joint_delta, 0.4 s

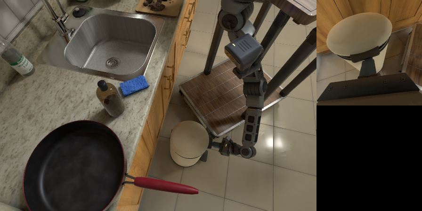R joints -117 36 89 56 86 86 120, 515 328 357, 47 -67 -57, -82 -58 0, 0. Torso joints 118. Camera 914 473 1534, -18 -42 -89, -87 49 -5

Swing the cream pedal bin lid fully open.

R472537531646499562424501
